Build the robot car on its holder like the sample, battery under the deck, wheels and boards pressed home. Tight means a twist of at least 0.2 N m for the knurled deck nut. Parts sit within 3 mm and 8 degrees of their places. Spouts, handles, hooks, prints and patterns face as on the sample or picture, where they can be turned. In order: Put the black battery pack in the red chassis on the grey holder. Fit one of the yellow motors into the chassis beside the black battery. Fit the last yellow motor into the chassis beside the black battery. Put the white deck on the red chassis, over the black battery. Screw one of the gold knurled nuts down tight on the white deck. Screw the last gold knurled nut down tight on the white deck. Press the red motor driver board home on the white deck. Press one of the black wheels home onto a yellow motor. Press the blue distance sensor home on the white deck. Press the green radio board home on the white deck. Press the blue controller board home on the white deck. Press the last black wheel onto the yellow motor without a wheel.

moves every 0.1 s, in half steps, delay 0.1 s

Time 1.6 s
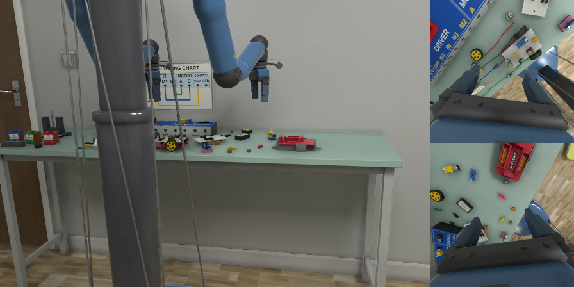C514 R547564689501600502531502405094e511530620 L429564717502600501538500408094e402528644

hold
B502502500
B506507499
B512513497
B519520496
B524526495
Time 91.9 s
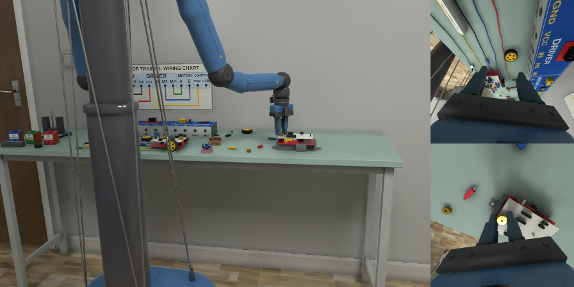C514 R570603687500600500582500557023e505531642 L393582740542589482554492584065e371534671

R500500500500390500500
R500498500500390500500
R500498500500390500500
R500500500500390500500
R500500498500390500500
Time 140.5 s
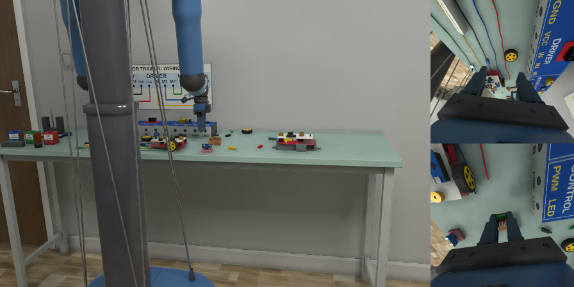C514 R484603723499600500522500598021e479535643 L393582740542589482554491584065e371534671

R605482465
R605484465
R605484465
R606486467
R607488467500502498500
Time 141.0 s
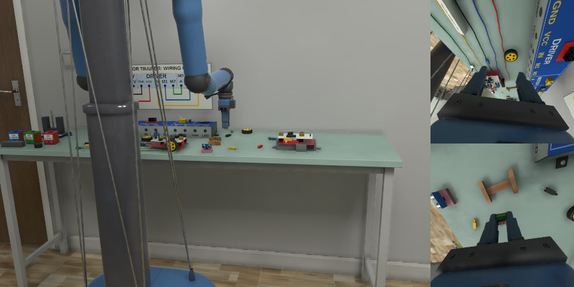C514 R512598713499600500522500598021e484536639 L393582740542589482554491584065e371534671

R607490465
R606490467
R606490467
R607492467
R605494465
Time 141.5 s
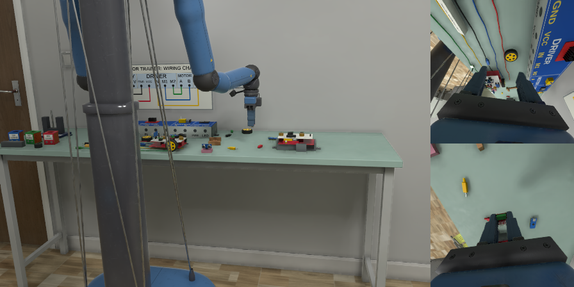C514 R542595704500600500522500597021e492535641 L393582740542589482554491584065e371534671

R605494465
R604496468
R598498469
R582502472
R565504478
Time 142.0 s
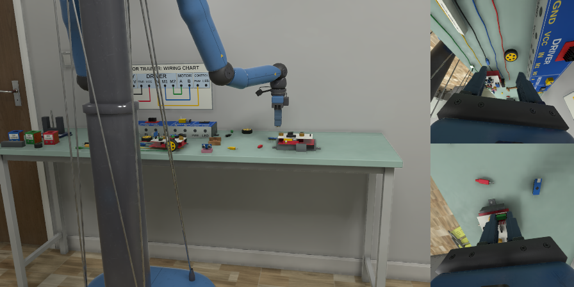C514 R570594695500600500522500597021e507529646 L393582740542589482554491584065e371534671

R544506487
R523508493
R509504496
hold
hold
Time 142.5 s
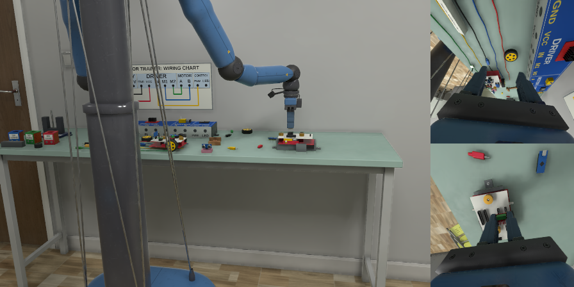C514 R581596691500600500522500597021e515526647 L393582740542589482554491584065e371534671

R498500500
hold
hold
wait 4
R500508500
R498516502500502498500
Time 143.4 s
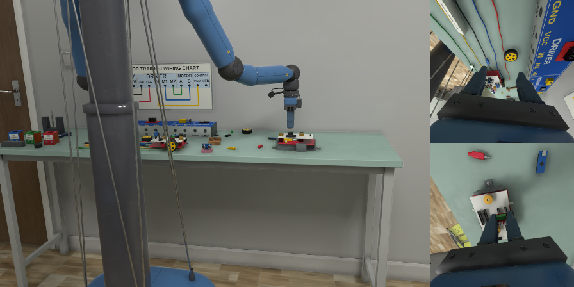C514 R581596691500600500522500597021e515526647 L393582740542589482554491584065e371534671

R498518502
R500516500
R502514500
R500512500
R500516500
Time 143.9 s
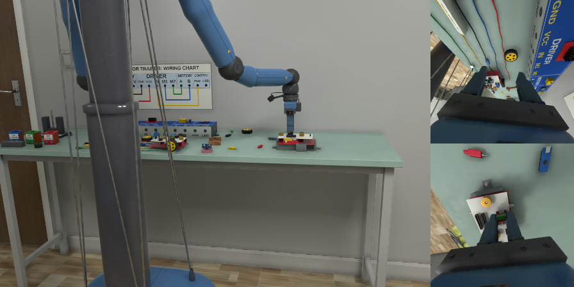C514 R581600691501600500523500597021e515525648 L392582740542589482554491584065e371534671

R500524500
R500530500
R500538500
R500544500
R500548500
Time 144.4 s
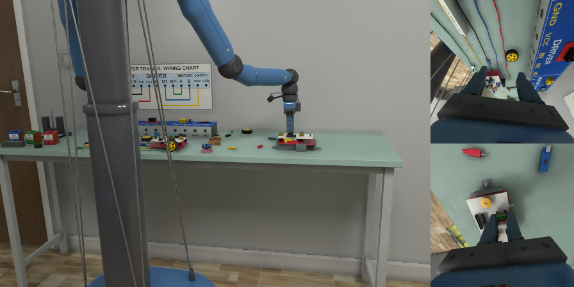C514 R580600691503600500523500597022e516525648 L391582739542589482554491584065e371534671

R500548500
hold
hold
hold
R502528500
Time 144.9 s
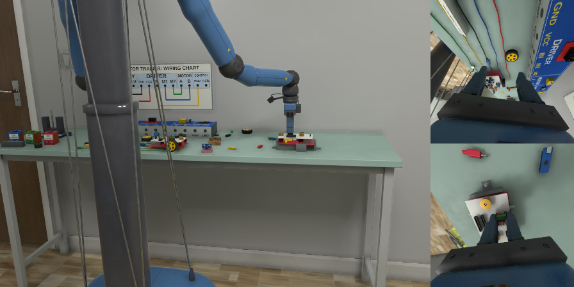C514 R580601691501600501523499597021e517524648 L392582739542589482554491584065e371534671

R502518500
R502510500
R502502500498500500510
R502500500500500498505
R502500500500500498500
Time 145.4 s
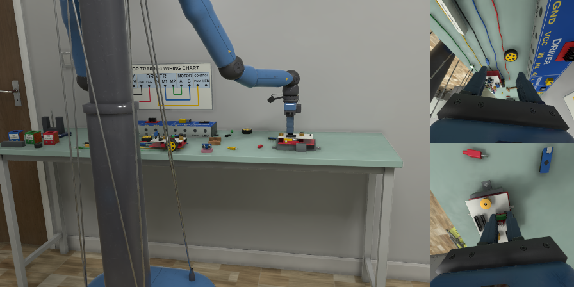C514 R580601691500600500523500597023e516525648 L393582740542589482554492584065e371535671

R500500500
hold
hold
hold
hold
R500488500
